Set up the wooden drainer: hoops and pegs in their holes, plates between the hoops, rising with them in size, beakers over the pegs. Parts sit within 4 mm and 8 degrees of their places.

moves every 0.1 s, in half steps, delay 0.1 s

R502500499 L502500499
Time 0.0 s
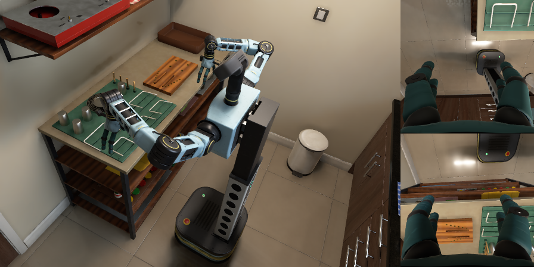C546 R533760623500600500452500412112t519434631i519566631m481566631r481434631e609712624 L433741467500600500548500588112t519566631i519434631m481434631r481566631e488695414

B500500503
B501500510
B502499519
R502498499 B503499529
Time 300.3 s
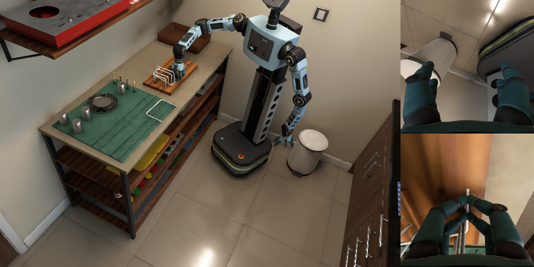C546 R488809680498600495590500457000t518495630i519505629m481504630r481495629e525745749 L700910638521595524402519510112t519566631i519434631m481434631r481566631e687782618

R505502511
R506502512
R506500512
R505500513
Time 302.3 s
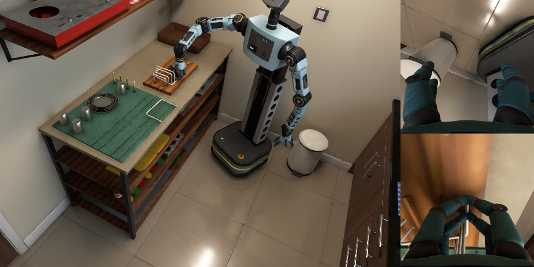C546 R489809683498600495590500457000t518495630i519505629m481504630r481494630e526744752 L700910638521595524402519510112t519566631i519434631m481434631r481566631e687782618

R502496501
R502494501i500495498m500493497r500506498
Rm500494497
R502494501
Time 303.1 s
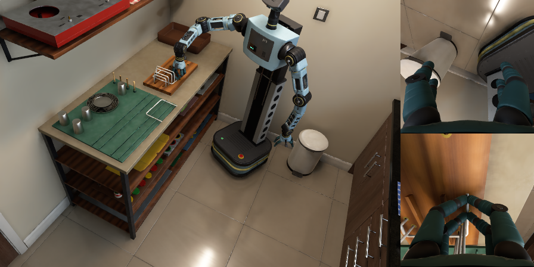C546 R489808683498600495590500457000t518494631i519507630m481506631r481493631e526743753 L700910638521595524402519510112t519566631i519434631m481434631r481566631e687782618

Rt500501500i500498500m500497499r500503499
Rm500497498
Rt500501499
R504484505t500501499i500499499m500498498r500502498
R507462515t500497500i500503500m500503500r500497500
R515432528t500493500i500507500m500508500r500492500
R520408541t500492501i500508501m500509501r500491501
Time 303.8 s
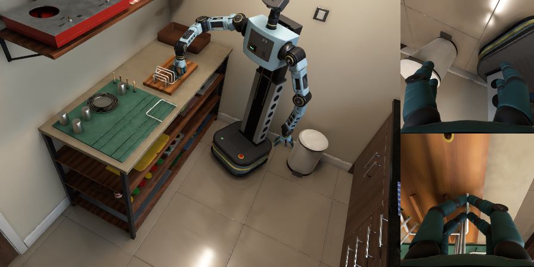C546 R491801686498600495590500457006t518489631i519511630m481511631r481489630e526741755 L700910638521595524402519510112t519566631i519434631m481434631r481566631e687782618

R523398548500500503500r500494501
R520404548497498508500
R513424541493496517500m500501500
R507448529488492528500
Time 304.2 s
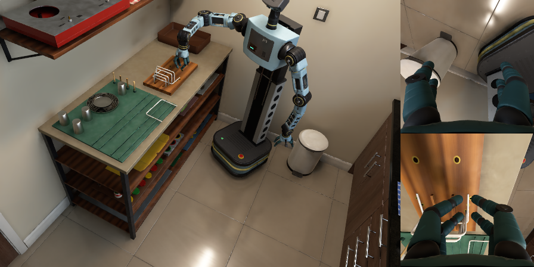C546 R493787692493600493591504458014t518485631i519515631m481515631r481485631e530733765 L700910638521595524402519510112t519566631i519434631m481434631r481566631e687782618

R498470520485490536500
R494482515483488542500
R491486513482488543500
R492488511481486545500
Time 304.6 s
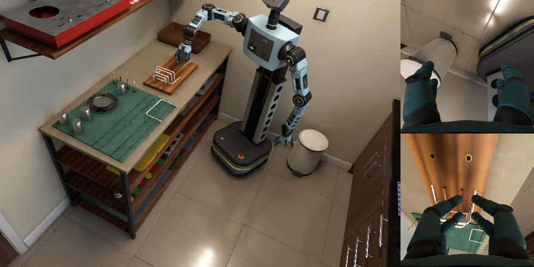C546 R492783695472595484590521462014t518485631i519515631m481515631r481485631e536726774 L700910638521595524402519510112t519566631i519434631m481434631r481566631e687782618

R492488511481486545500
R492490511481486545500
R495490511479486544500
R493490510479486544500
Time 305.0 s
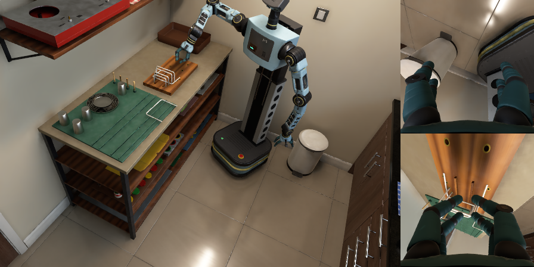C546 R489781697450582472585540466014t518485631i519515631m481515631r481485631e543718781 L700910638521595524402519510112t519566631i519434631m481434631r481566631e687782618

R492490511481488545500
R492490511481488545500
R492492511481486545500
R491492509481486545500
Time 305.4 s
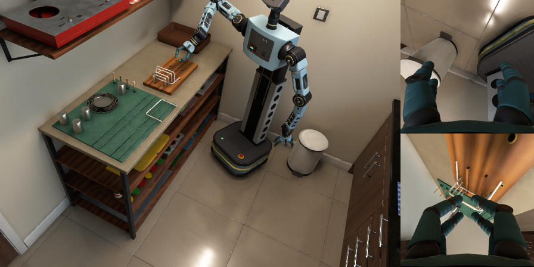C546 R487779699432560458573559466014t518485631i519515631m481515631r481485631e549712785 L700910638521595524402519510112t519566631i519434631m481434631r481566631e687782618

R490492510481486545500
R490492510481486545500
R490492508485484543500
R489496502489480541500
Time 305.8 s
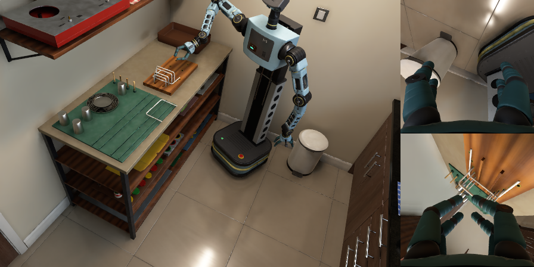C546 R485778700424540449561571465014t518485631i519515631m481515631r481485631e551713787 L700910638521595524402519510112t519566631i519434631m481434631r481566631e687782618

R486504495498474538500
R483512493506470536500
R481516489513466534500
R481518489517464531500
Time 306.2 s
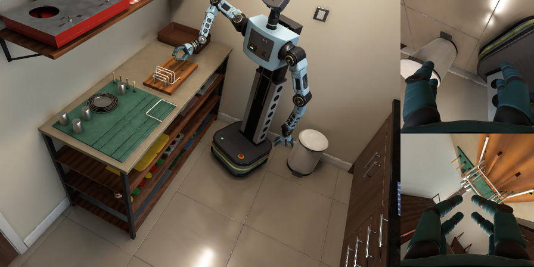C546 R481779699427524436548584477014t518485631i519515631m481515631r481485631e549716786 L700910638521595524402519510112t519566631i519434631m481434631r481566631e687782618

R479518488518464530500
R479520488520464531500
R480520486520464531500
R479518488519466533500
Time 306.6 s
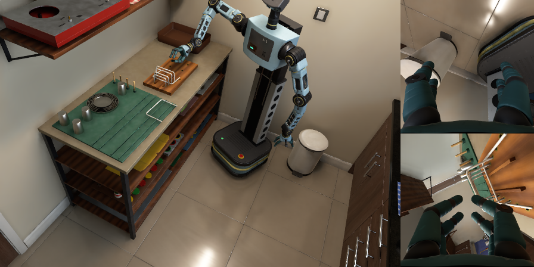C546 R478782697436520426537592493014t518485631i519515631m481515631r481485631e546720784 L700910638521595524402519510112t519566631i519434631m481434631r481566631e687782618

R479518488518466530500
R479518488518464530500
R479520485518466530500
R478520480518468527500
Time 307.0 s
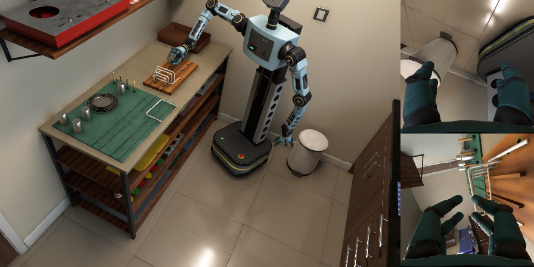C546 R475785694449519416521597509014t518485631i519515631m481515631r481485631e542723781 L700910638521595524402519510112t519566631i519434631m481434631r481566631e687782618

R476522471514476522500
R475524458510484514500
R476522454506492509500
R481516460
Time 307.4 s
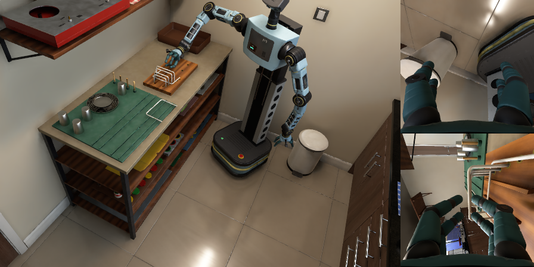C546 R470790688457520412509598517014t518485631i519515631m481515631r481485631e538729776 L700910638521595524402519510112t519566631i519434631m481434631r481566631e687782618

R489510473
R496504488500500500500
R501500496
hold
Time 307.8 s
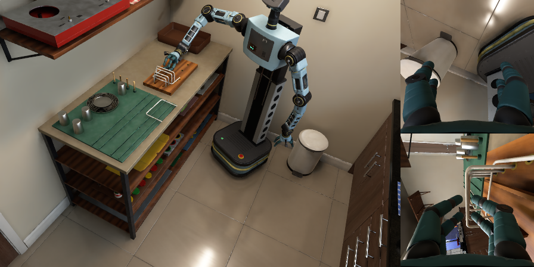C546 R469791685457520412509598518014t518485631i519515631m481515631r481485631e536731774 L700910638521595524402519510112t519566631i519434631m481434631r481566631e687782618

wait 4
R499500494
R496500488
R494502484
R495502482
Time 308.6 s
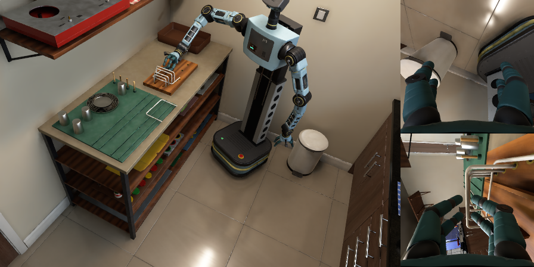C546 R468791684457520412509598517014t518485631i519515631m481515631r481485631e535732773 L700910638521595524402519510112t519566631i519434631m481434631r481566631e687782618

R494504484
R494502484
hold
R500500493
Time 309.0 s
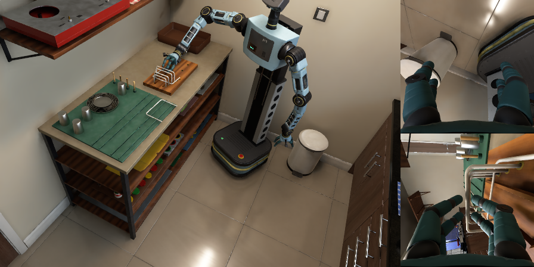C546 R467792681457520412509598517014t518485631i519515631m481515631r481485631e534734771 L700910638521595524402519510112t519566631i519434631m481434631r481566631e687782618

R501500498
hold
hold
Rt500506500i500495500m500495500r500505500
hold
